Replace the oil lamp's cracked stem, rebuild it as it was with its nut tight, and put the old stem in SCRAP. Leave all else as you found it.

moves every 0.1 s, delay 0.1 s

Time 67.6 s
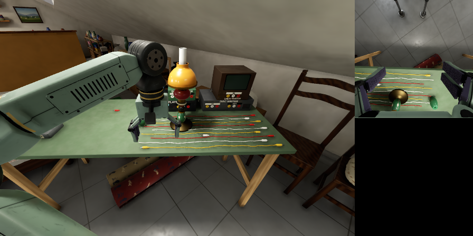C535 R488580331500600500400500495120e426545270

hold
B502503500
B506510500
B511519500
B516527500
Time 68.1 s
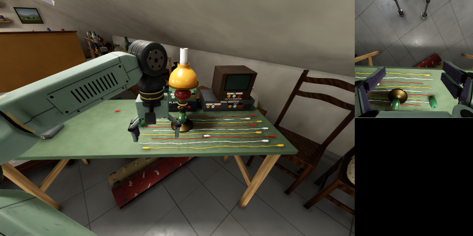C535 R487580331500600500400500495120e427545270

B520533500
B522536500
B522536500
B519531500
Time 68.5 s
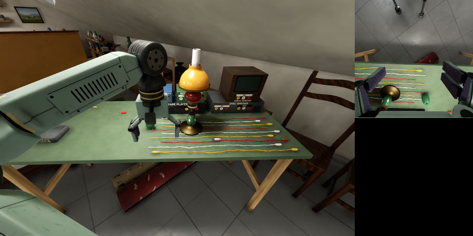C535 R488580331500600500400500495120e428545269

B514524500
B509515500
hold
hold
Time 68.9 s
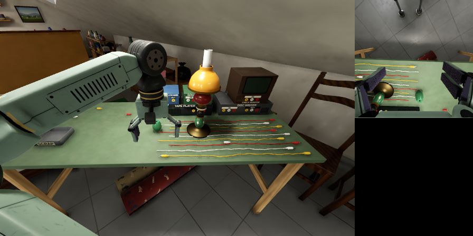C536 R488580331500600500400500495120e427545270

hold
hold
hold
hold
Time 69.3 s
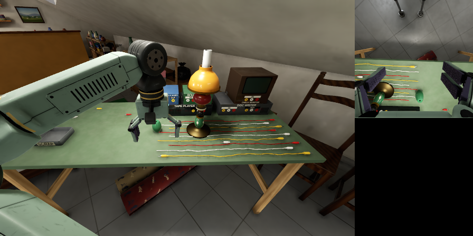C535 R488580331500600500400500495120e426545270

R503504505496494500500
R508509512492487499500
R514514522486477497500
R519514527482469494500e515508542
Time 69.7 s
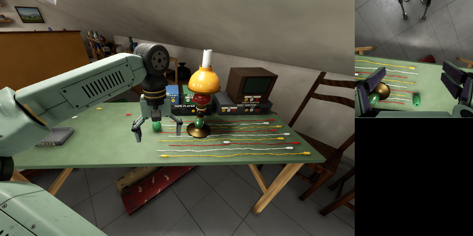C535 R490583334501600492401500483120e428544273

R522508530479460490500e513514542
R524500530479456486500e509513530
R523490533480454482500e504512518
R520485538481456477500e499516511
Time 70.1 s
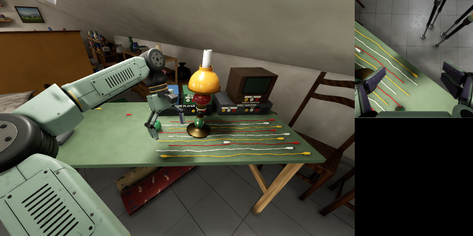C535 R499585346528591471427500432120e434547289

R515485549484459472500
R511488559487462467500
R509491565491466465500
R508493565495469464500e489549506
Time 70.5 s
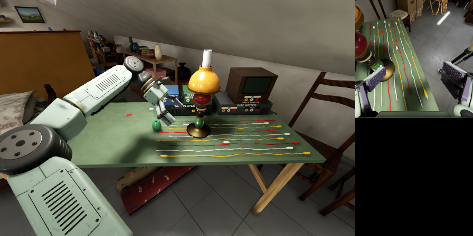C535 R505580368575564481476500403120e433557294

R507493562499471466500
R505494556502474469500
R503495541504481478500
R502497527504487485500
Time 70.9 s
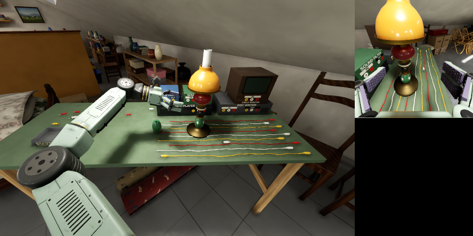C535 R509577392596524512513499401120e430577297

R501497514503492492500
hold
R499499500
hold
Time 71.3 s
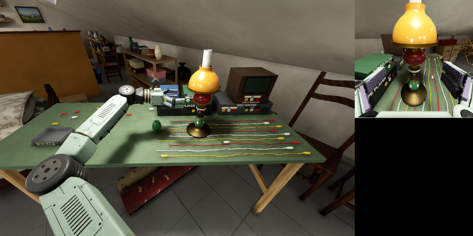C535 R509577397597514522522499403120e429584297

hold
hold
R507500502501501500493
R514502505501503500500
R524504507500503500500
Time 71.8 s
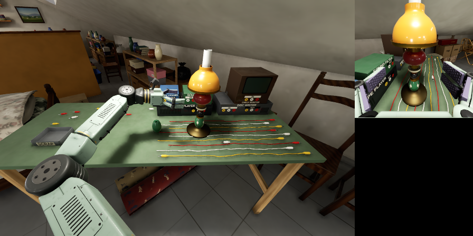C535 R510577397597514522522500402119e430585298

R530505508500502500500
R534504507e512499515
R536505507e512499515
R537505507e513499514
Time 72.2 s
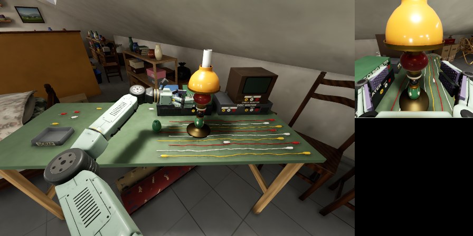C535 R521579400597514518519500402113e435586304

R535506507e513501514
R527503505e511499512
R519502503e508501509
R510501502e504500505
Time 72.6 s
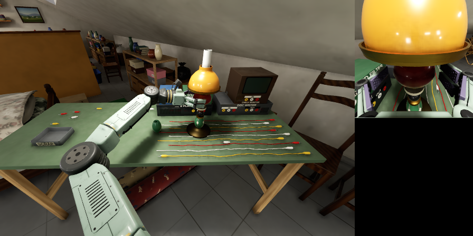C535 R535581403597514518518500402113e440585310

Re501500501
hold
hold
R500500500500500500472
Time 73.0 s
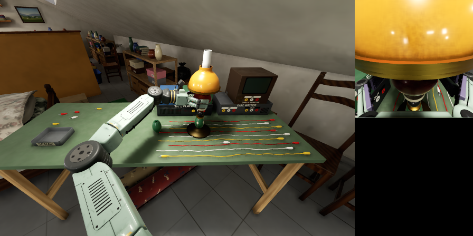C535 R538581403597514519519501402113e441586311

hold
hold
hold
hold
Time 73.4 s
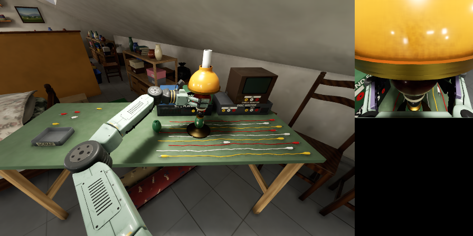C535 R538581403597514519519501402094e441586311

hold
hold
hold
R500499500
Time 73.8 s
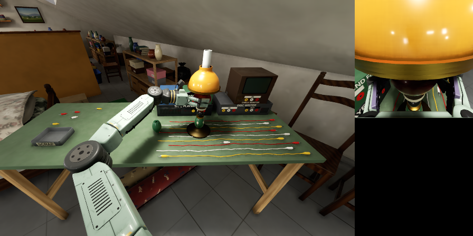C535 R538581403597514519519501402093e441586311

R499495500500500499490
R499488500
R500477500
R501469498500501500500
R502471493500502500500
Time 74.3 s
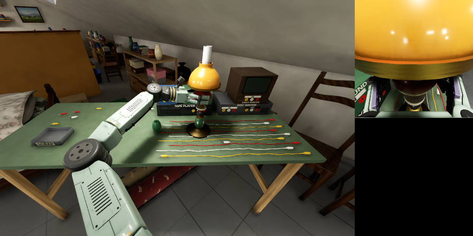C536 R538576403597514519519500402093e441584311

R504480489500503500500
R508492482500504499500e497496497
R512501475500506499500e494502494
R515509467500507500500e492508493
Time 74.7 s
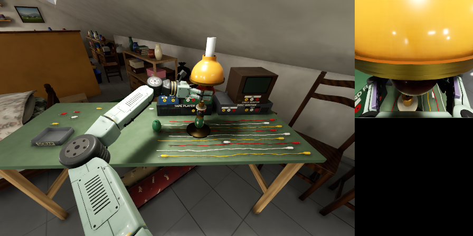C536 R540570398598514514514500401093e441579310

R517512462500509500500e493510494
R518515461500509500500e493512493
R518515460500510499500e494512494
R518517460500510499500e496512496
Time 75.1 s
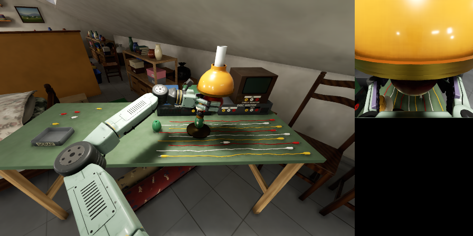C536 R547576383599514502502500400093e438583307

R518518461500510500500
R516524466500508500500
R513526472500507500500
R510532477500506500500
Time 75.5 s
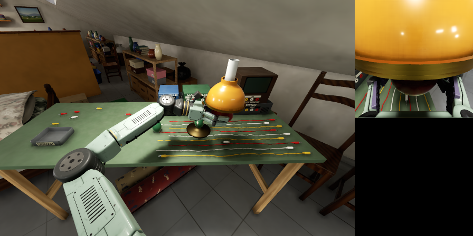C536 R554585368599514490490500401093e436588306

R508534480500505500500
R506536486
R504536491499502500500e501520497
R502538494e502520497
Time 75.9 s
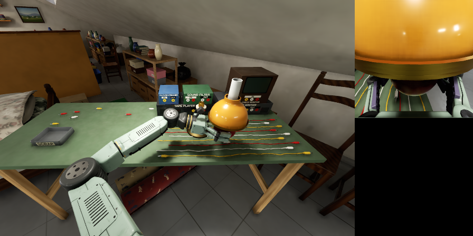C536 R558600360598514484484500401093e436598304

R501536497500501500500e503519498
R500533499e503519497
R500531499e503515498
R500525500
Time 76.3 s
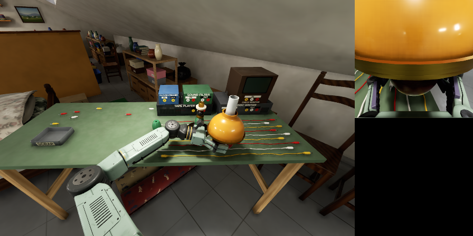C536 R558616359598514483483500402093e437607303

R500517500
R500512500
R500508499
R500504499
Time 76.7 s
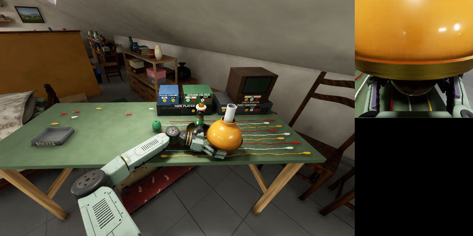C536 R558624359598514483483500402093e438611302

hold
hold
R500501500499500500527
hold
hold
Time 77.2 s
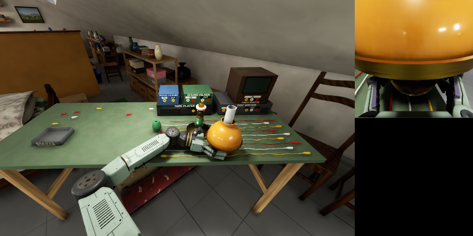C535 R558625359598514483483500402093e438612302

hold
hold
hold
hold
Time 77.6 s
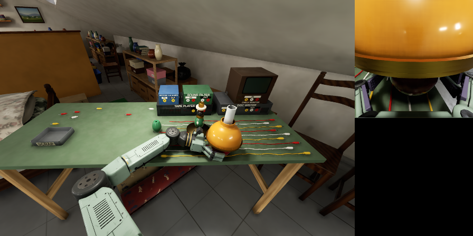C535 R558625359598514483483500402120e438612302

hold
R496499501
R488498502
R477496504
R466495506
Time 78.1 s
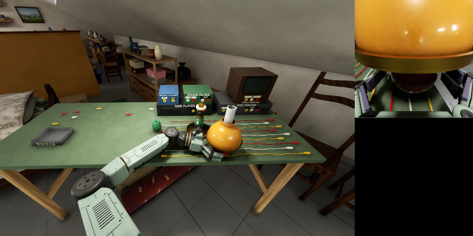C535 R556625360598514483483500402120e438612302

R459494507
R457494507e488493487
R464494505501501501500e490488492
R474495503501502504500e493485497
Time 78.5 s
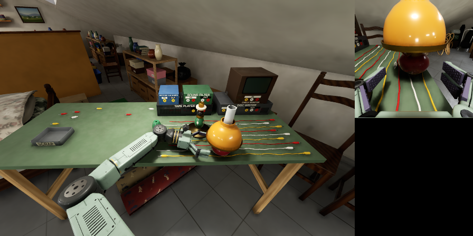C535 R541622362598514483483500401120e433610296

R483494500502503510500
R488491498503505517500
R488486497506509526500
R486480498510515535500
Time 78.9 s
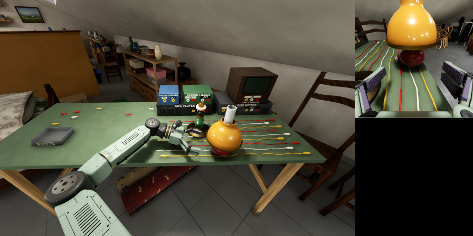C535 R532619363594527480479500402120e430600296

R485474504515520540500e530407530
R488468512519526541500e547411533
R494465522521531537500e561427534
R501461533524535532500e569443533
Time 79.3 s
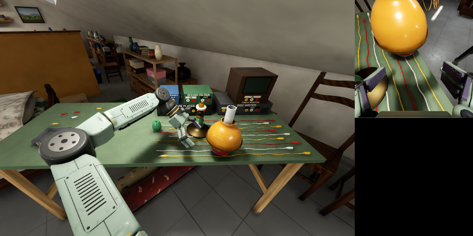C535 R526610365560574469453501412120e441565307

R506461541524538526500e570459529
R511461546523540519500e566473525
R516464549520539513500e562484520
R519467550517538508500
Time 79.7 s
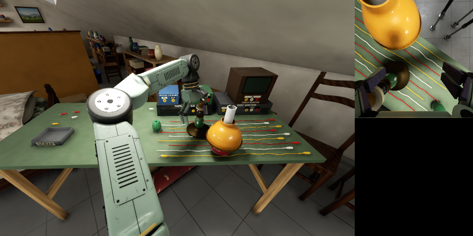C535 R528593380513597480415501448120e468547319

R518474544513532504500
R515480537509526502500
R511489527506519501500
R508499518504513500500
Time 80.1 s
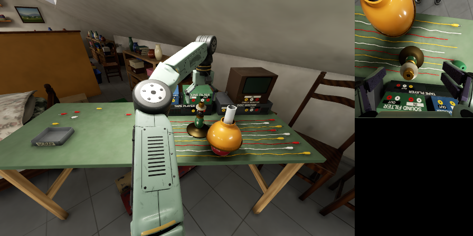C535 R535581398501600496400501491120e491546325

R505509511503507500500
R502515506502503500500
R501514502
R500508501
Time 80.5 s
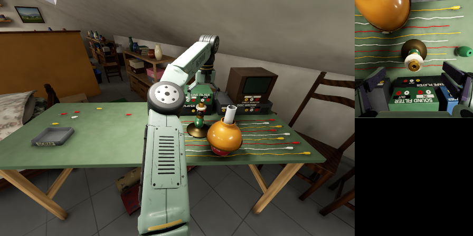C535 R537583403500600500400500504120e496548327

hold
hold
R500502500500506500460
R500505501500512500460
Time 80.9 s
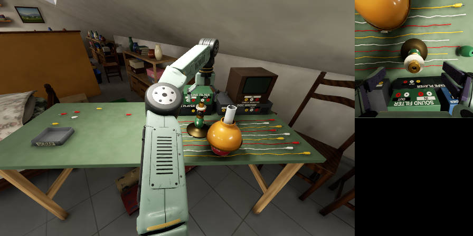C535 R537585403500600500400500504120e495548327

R500507501500516500460
R500507500500517500500
R500506499500516500500
R500505500500513500500
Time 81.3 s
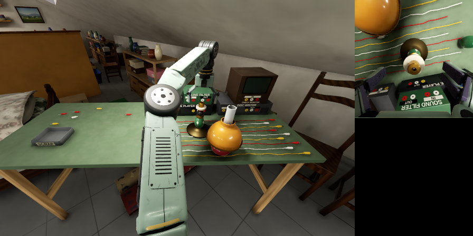C535 R537587403500600500403500524120e494550327

R500503500500508500460
R500501500500503500460
R500500500500500500460
R500500500500500500460
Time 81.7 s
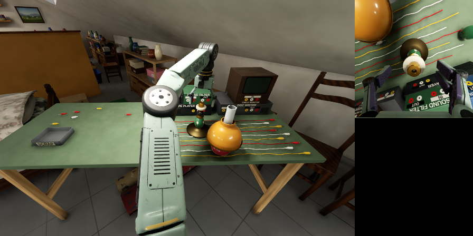C535 R537588403500600500407500537096e493550328

R500501500500500500460
R500500500500500500464
hold
hold
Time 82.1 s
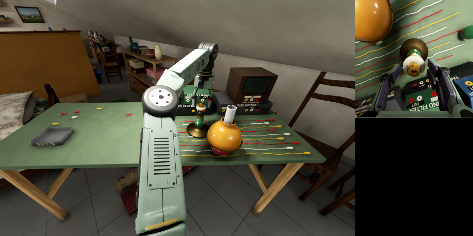C535 R537589403500600500407500537059e493550328

hold
R500500500500499500478
R500500500500496500500
R500500500500487500500
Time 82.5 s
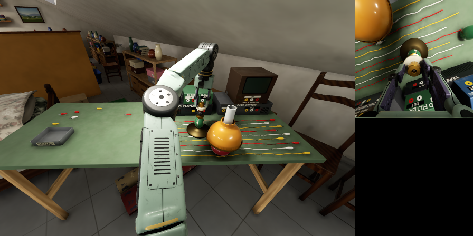C535 R537588403500600500407500536038e493550328

R500500500500474500500
R500500500500458500500
R500500501500445500500
R500500501499439500500
